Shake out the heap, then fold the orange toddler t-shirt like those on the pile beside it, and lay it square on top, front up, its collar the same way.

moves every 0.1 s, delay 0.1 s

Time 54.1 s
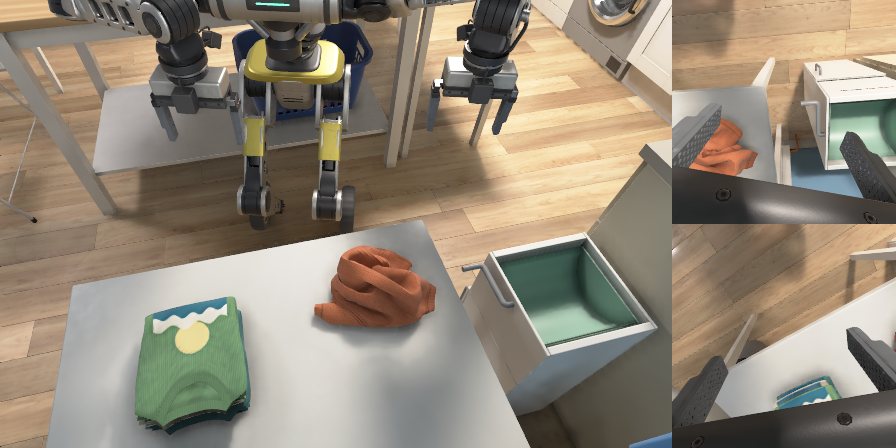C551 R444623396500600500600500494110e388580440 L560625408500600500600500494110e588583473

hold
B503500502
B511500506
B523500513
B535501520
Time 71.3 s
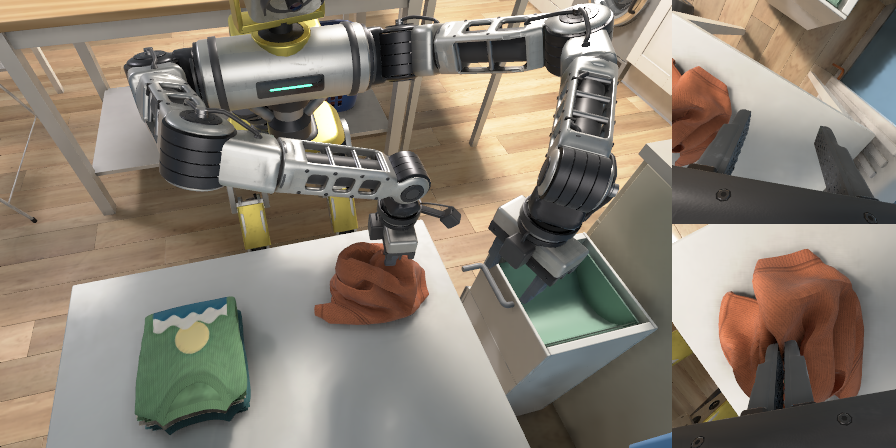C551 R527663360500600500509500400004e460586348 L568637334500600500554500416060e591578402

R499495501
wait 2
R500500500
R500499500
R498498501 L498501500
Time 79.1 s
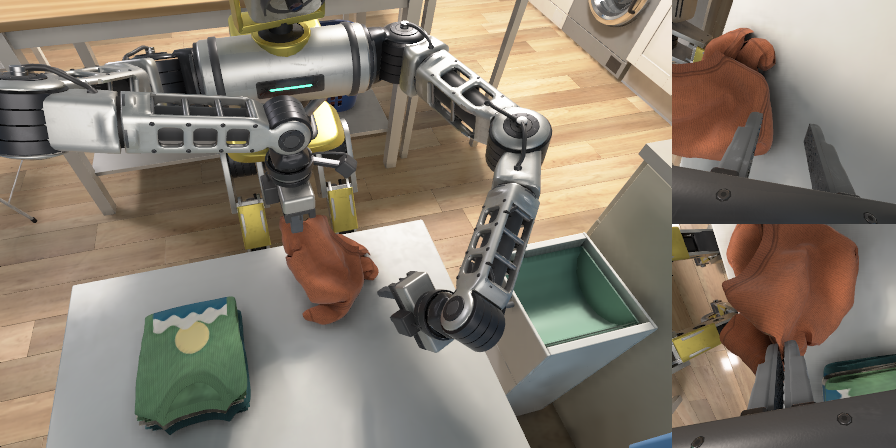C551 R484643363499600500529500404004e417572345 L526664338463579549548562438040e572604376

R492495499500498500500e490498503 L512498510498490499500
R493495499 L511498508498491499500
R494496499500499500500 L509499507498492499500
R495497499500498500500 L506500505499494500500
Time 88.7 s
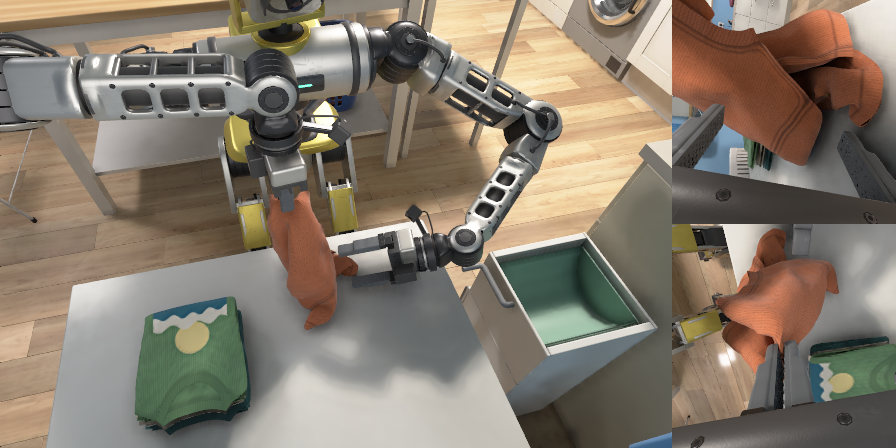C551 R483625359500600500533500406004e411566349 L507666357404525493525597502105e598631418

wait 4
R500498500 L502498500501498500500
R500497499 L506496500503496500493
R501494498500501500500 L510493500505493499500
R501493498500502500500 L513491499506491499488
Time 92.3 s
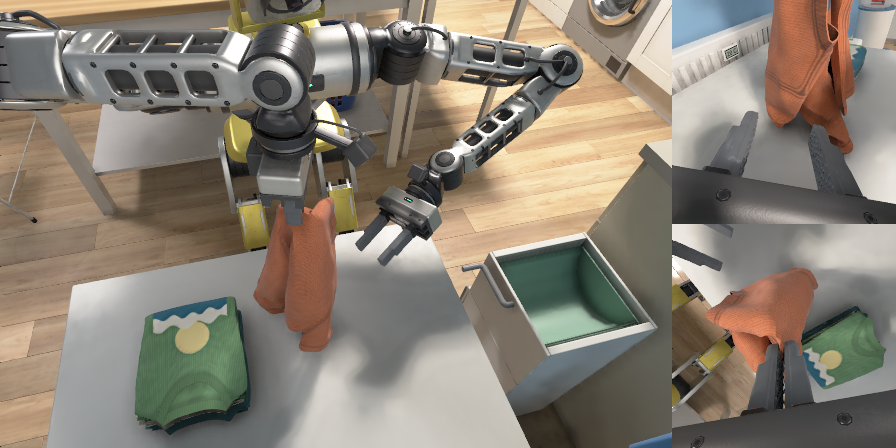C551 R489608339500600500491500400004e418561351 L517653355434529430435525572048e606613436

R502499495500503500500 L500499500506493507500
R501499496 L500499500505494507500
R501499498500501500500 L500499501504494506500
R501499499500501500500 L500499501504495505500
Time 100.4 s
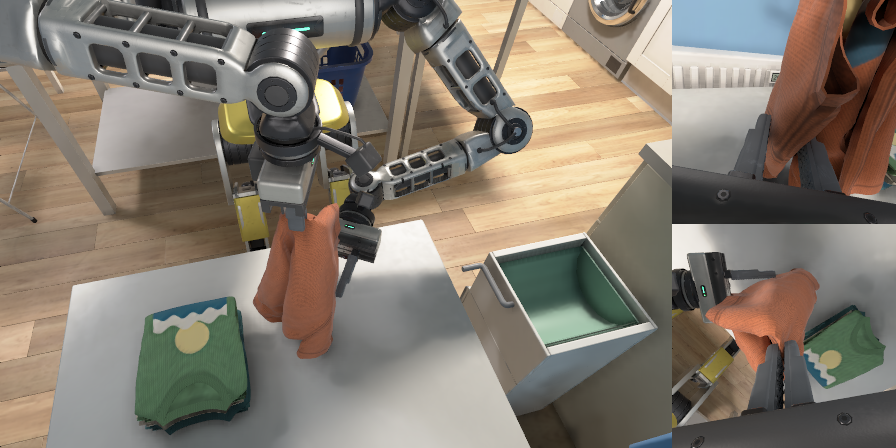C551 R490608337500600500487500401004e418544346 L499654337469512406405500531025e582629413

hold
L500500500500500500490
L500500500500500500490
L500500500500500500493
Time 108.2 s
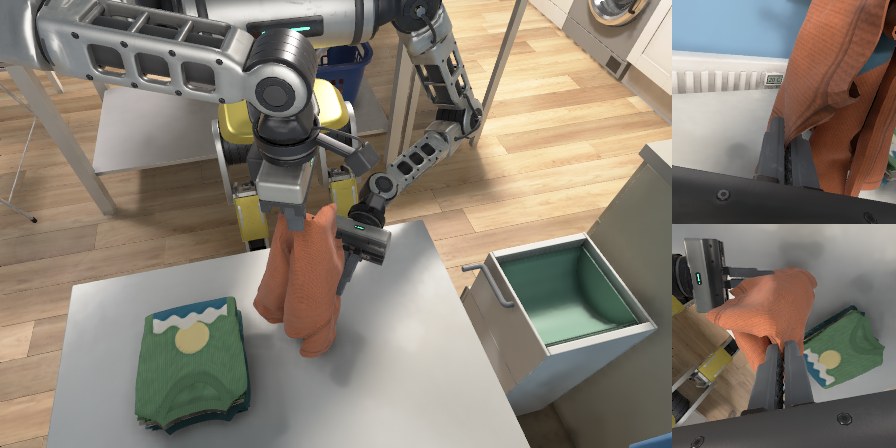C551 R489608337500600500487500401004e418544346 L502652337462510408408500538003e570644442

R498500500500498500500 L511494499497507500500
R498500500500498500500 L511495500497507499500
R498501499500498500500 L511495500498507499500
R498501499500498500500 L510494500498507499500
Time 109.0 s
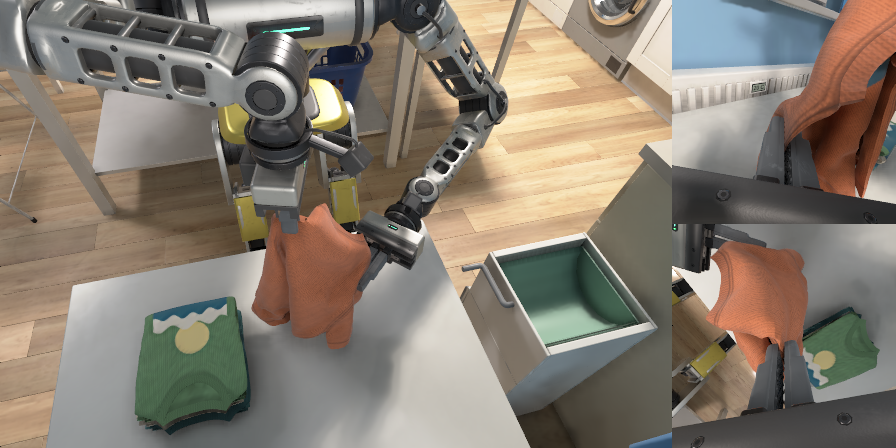C551 R487608336500600500493500400004e416545346 L511647337443506418418505557003e581636442

R497501499500498500500 L509491501499509499500
R498501499500498500500 L509491501500509498500
R498501499500497500500 L508491501500508498500
R497500499500497500500 L507491501500508497500
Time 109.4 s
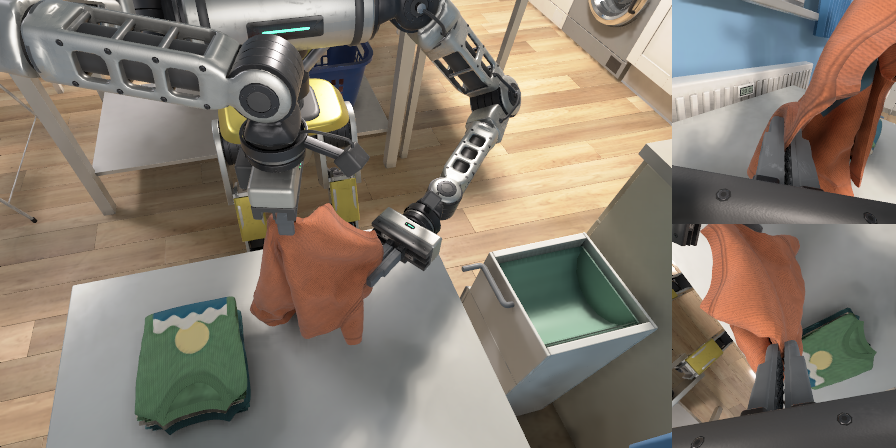C551 R486608336500600500497500400004e415546346 L515644337434507425426507567003e586631440

R497500499500498501500 L507491501501508496500
R498501499500498501500 L507491501501508495500
R498501499500498500500 L506491501501508494500
R497501499500498500500 L506491501502508494500
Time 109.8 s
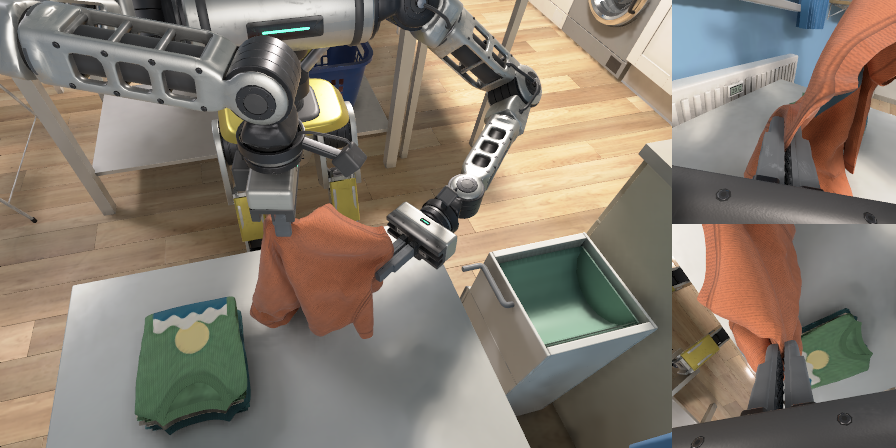C551 R485609335500600500501500400004e414546345 L518640338426511434434510575003e592623437

R498501499500498500500 L506491501503509494500
R499501500500498500500 L506491501503509494500
R499501500500498500500 L505491501503509494500
R498501500500497499500 L505490501502509494500
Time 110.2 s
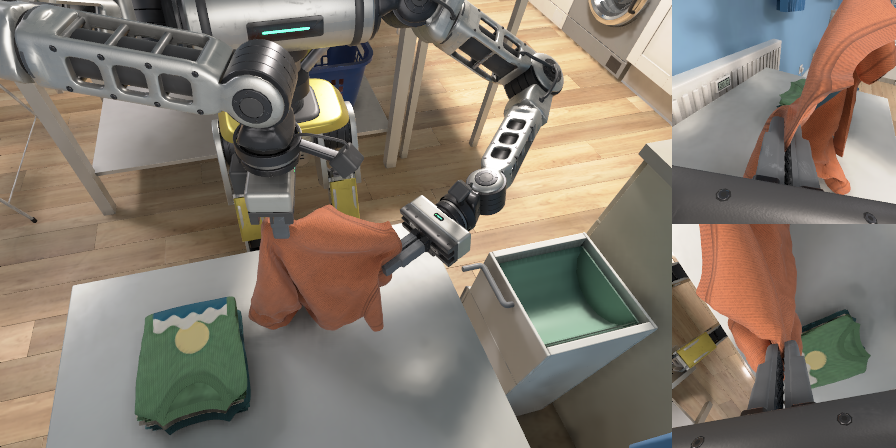C551 R484609335500600500504500400004e413547345 L520636338420520444445512583003e597614432

R499502499 L505488501502509494500
R499503499500498499500 L504487502501508494500
R499503500500497499500 L504487502500508494500
R499503500500497499500 L504486502500507492500
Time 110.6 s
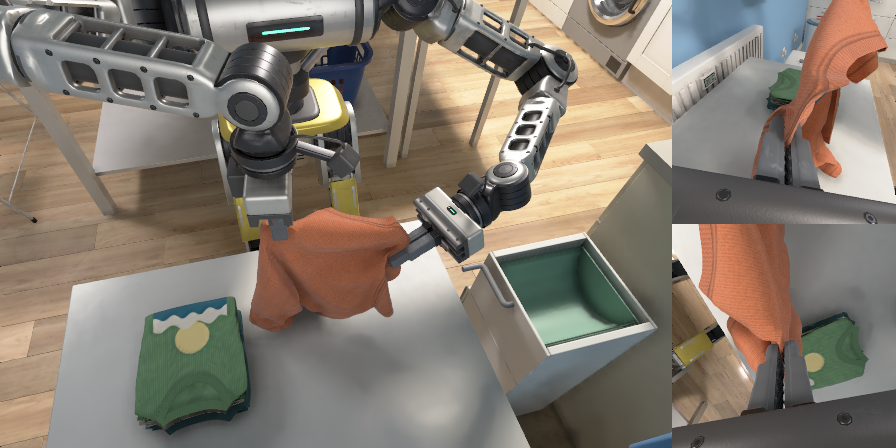C551 R484610335501600500508500400004e412548345 L522631339416529455457514589003e600609428

R499503499501498498500 L503483501500506490500
R499504499501498498500 L503480502500506488500
R499504500500498498500 L504479502501506485500
R499504500500497498500 L505480502502506483500
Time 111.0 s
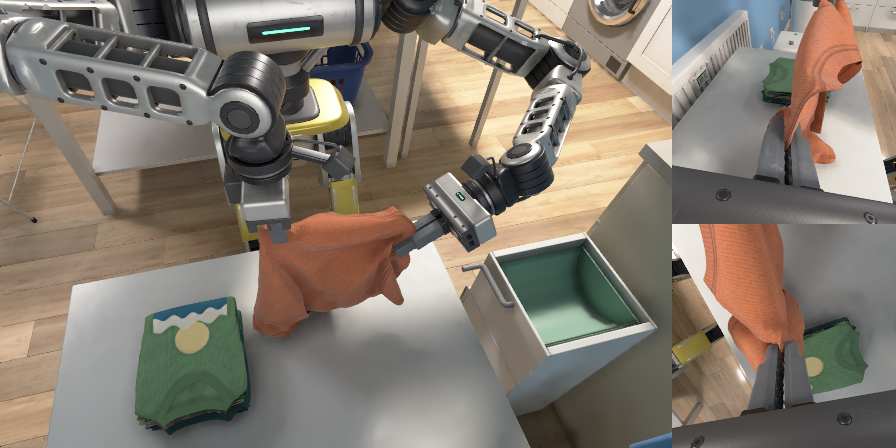C551 R483611334504600501511501401004e410549345 L524624339417541463469519593003e601603424

R499504500500497498500 L504480502502505482500
R499504499500498498500 L503481501503504483500
R500504500501498498500 L503482501503502484500
R500504500501497498500 L504484500503500485500
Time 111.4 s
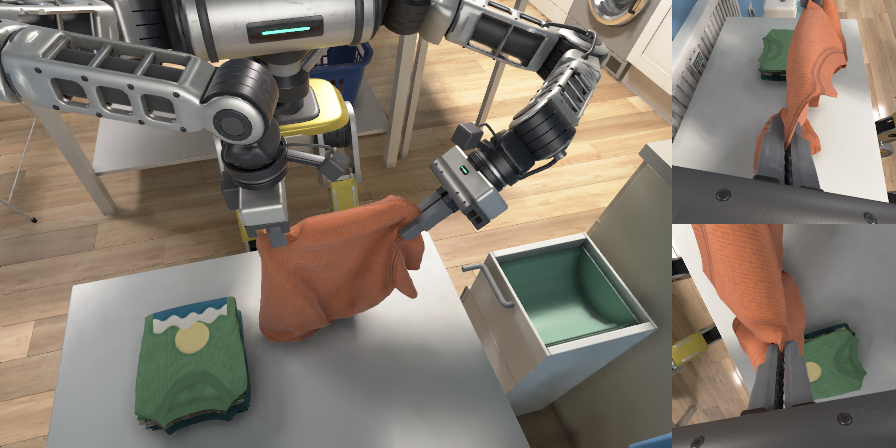C551 R483613334507600501515500401004e409551344 L525616340428563471481522596003e601595417

R499504500500497498500 L503485501503499486500
R499504500500498498500 L502485501502499486500
R499504500500498498500 L501485501502499485500e495479483
R500504499500498498500 L500486501502498484500e492477480
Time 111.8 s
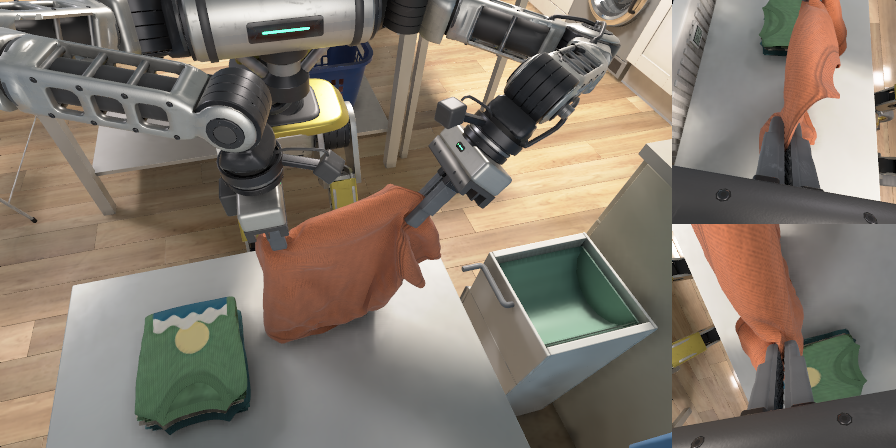C551 R483615334510600502518501402004e407552344 L527609340443578474485522596003e600588410

R500504499500498498500 L501486500501497484500
R499504500501498498500 L501486501501498484500
R499504500501498498500 L501486501501498485500
R499504500500499498500 L500486501500497485500e489476485
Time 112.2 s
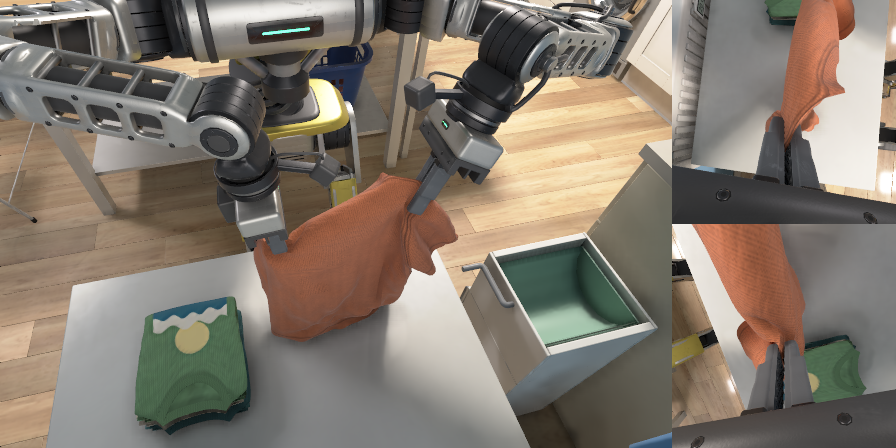C551 R483617334513599503522501402004e405554344 L527603341464590474487522597003e596579401

R500503500500499498500 L500487501499497486500
R500503500500498498500 L500488501499498487500
L500490501500498489500
R499502500 L501492500500498490500
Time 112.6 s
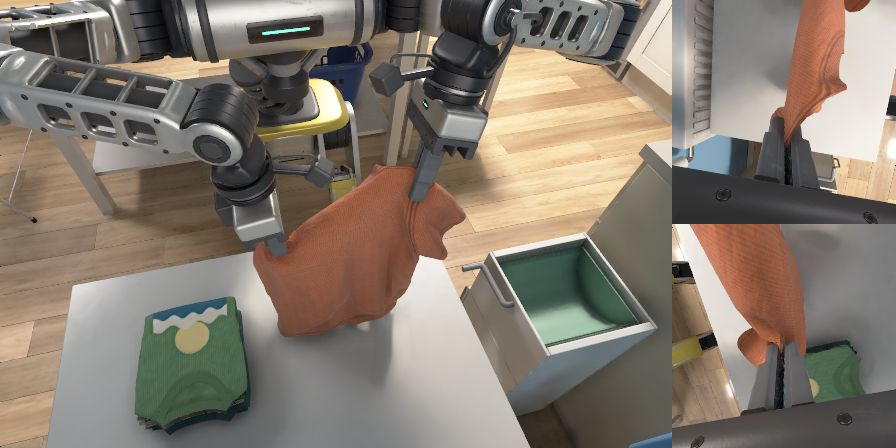C551 R483618334516599504524500403004e403556344 L527597341484595473488525596003e591570395

R499502500500500500500 L501493500499498492500
L500494501499499495500
R499501499500499500500 L500496501500500497500
hold
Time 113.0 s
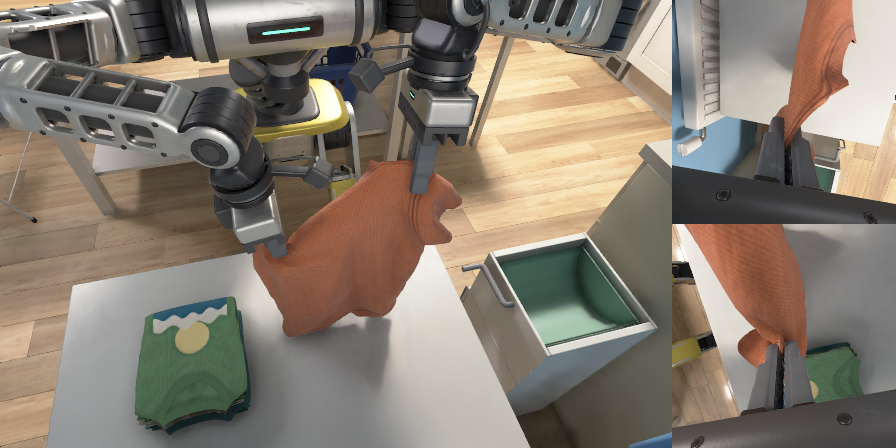C551 R483619334517599504524500403004e403556344 L527595341496596472488527595003e588565392

R500501500500500500500
L500500500500500500500
hold
hold
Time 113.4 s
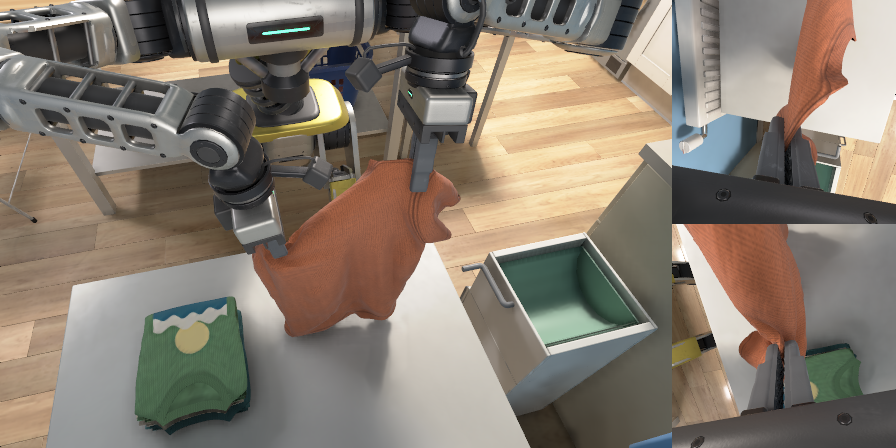C551 R483619334517598504525500403004e403557344 L527594341498596472489527596003e587565391

hold
hold
hold
hold
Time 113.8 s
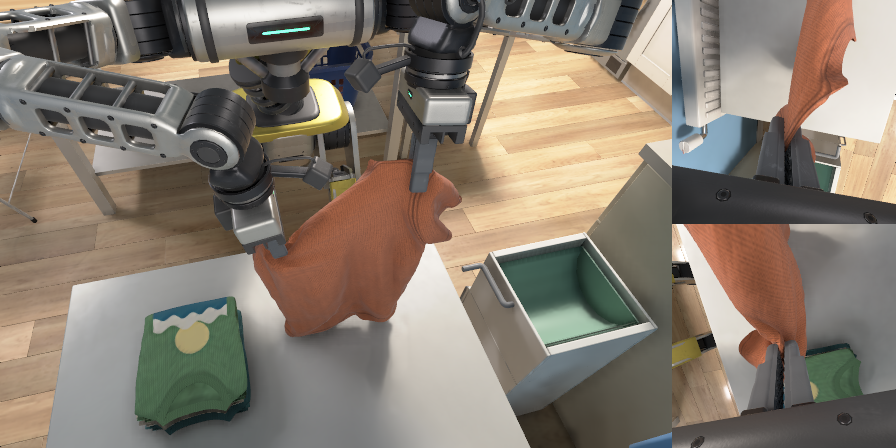C551 R483619334517598504525500403004e403557344 L527594341498596473489527596003e587565391

hold
hold
hold
R499500500500500500505
hold
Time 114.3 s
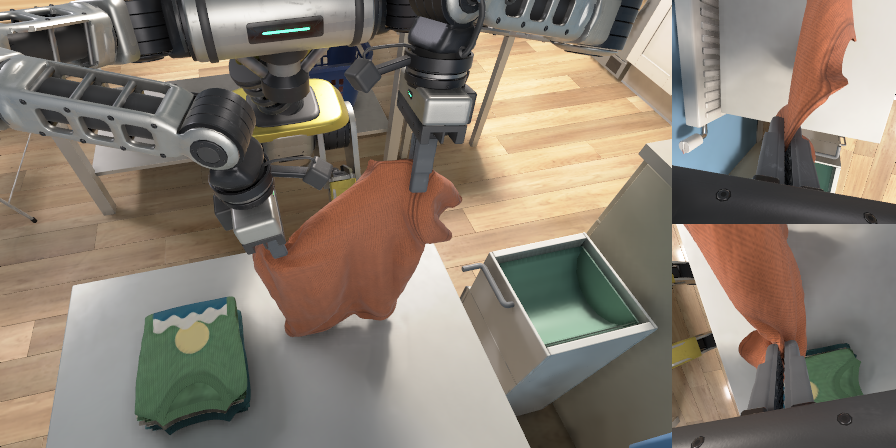C551 R483619334517598504525500403006e403557344 L527594341498596473489527596003e587565391

R500500500500500500516 L500499500
hold
R500499500500500500511
R499499500
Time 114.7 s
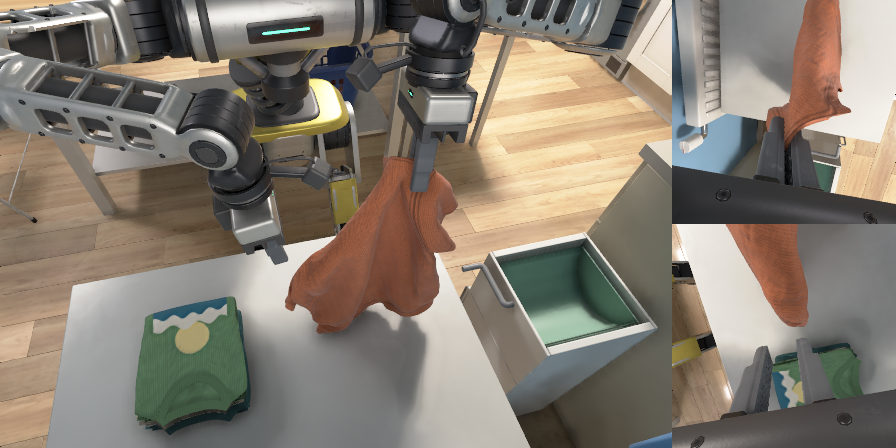C551 R483619334517598504525500403035e403557344 L527594341498596472489527596003e587565391

R499499499500500500504
R498499499500500499500
R496499499501500497503
R493499499502500493500 L500499500
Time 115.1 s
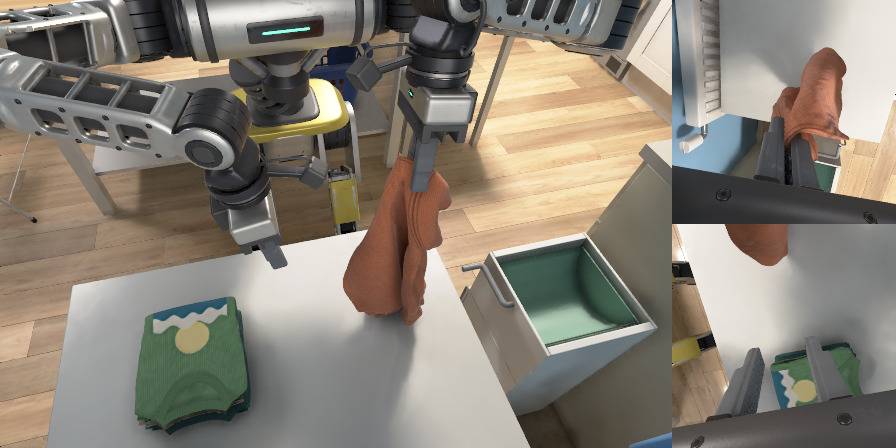C551 R482618334518598505525500403042e402557344 L527594341498596472489527596003e587565391

R491499498502500489500 L500498500500500499500
R489499498503500486500 L500497500
R489498497504500484503 L500497500
R491498498504500484500 L501497500500500499500
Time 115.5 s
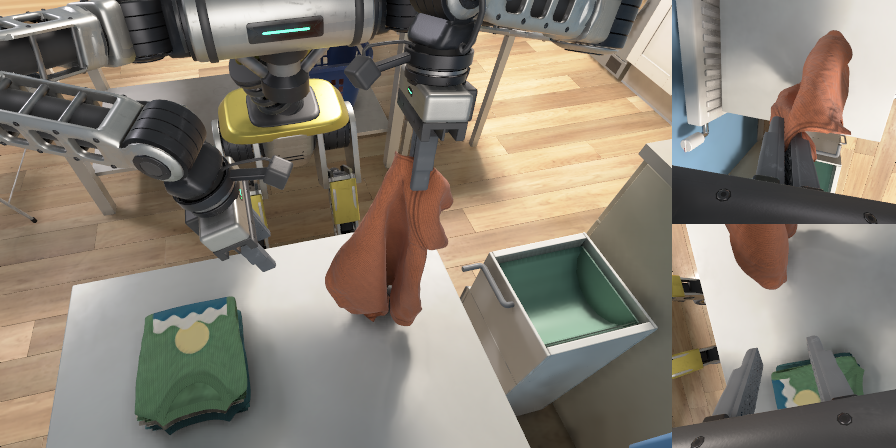C551 R478618333534594509525500403045e391562347 L527593341499596472489527596003e587564391

R493498498504500485500e474513514 L501497500
R496499499504500485500e478513513 L501496501501499498500
R498500499504500485500 L501496501
R498501500504500485500 L500496500500500499500
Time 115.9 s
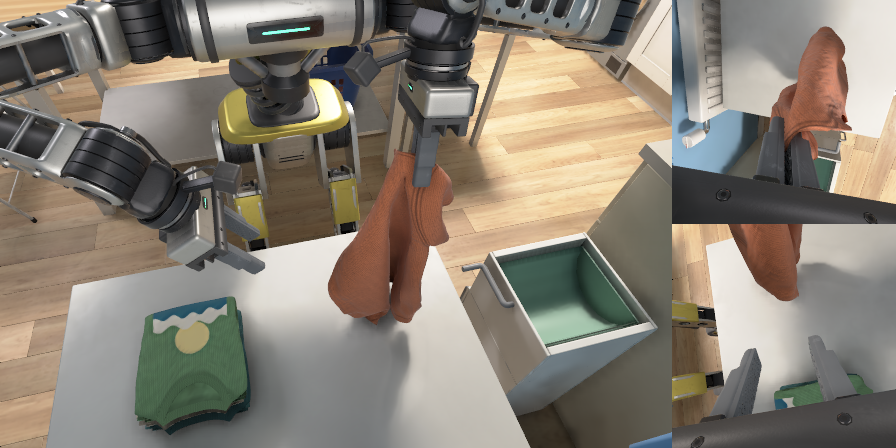C551 R475617332555583514525500403045e380568352 L528592342501596473489527596003e586563391

R499502500504500484500 L500496500500500499500e499491502
R500502500504500483500 L500495500500500498500e499488503
R499503500504500482500 L501495500e498489503
R499504500504500482500 L501496500501500499500e498493501
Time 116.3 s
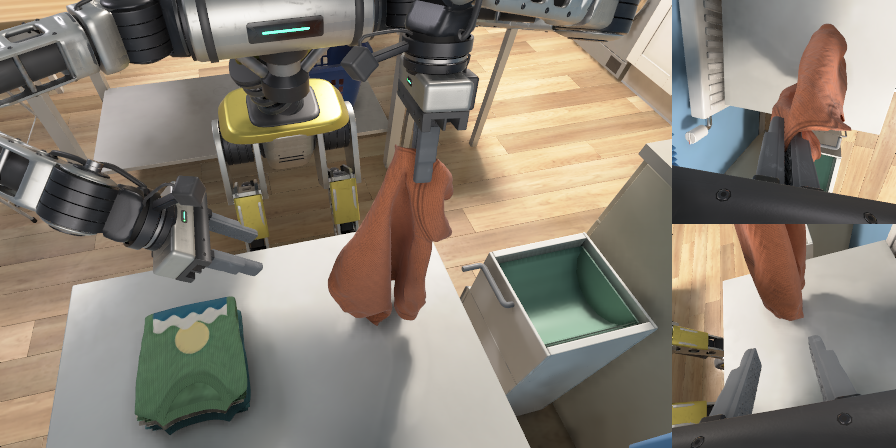C551 R475618332573566519525500403045e373576357 L528590342503596473489527596003e585560391

R499505500504500482500 L501496500501500499500
R499505499504500482500 L500496500
R499506499504500483500 L500496500500500499500e498492502
R500505500504500484500 L501496500500500498500e498489503
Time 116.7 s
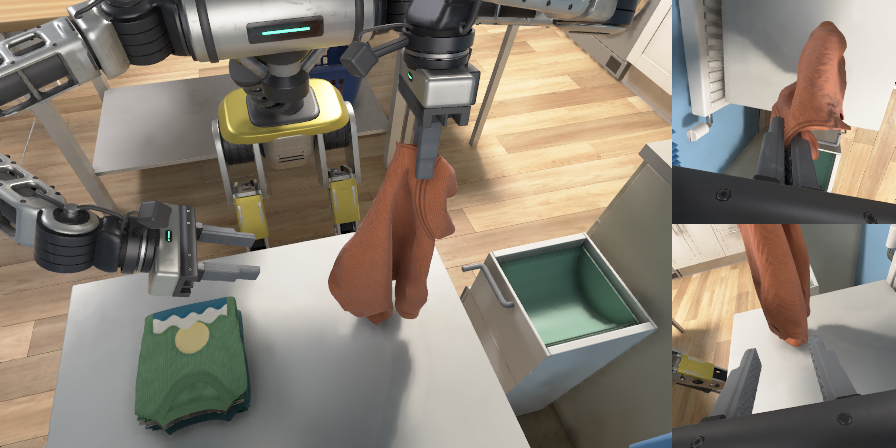C551 R474620332587543522525500403045e369585361 L528588342504597474490526596003e585558391

R500504500503500486500 L501496501e498490503
R499504500503500488500 Le499494502
R499504500502500490500 L501498500
R500503500502500492500 L501498500500500499500
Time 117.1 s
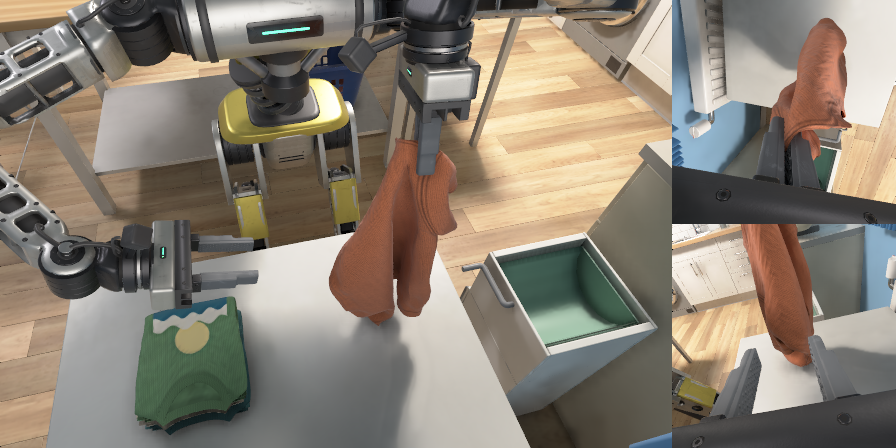C551 R474622332594524524524500403045e368591363 L528587342506596474490526596003e584554392

R500502500501500494500 L500498500
hold
hold
hold
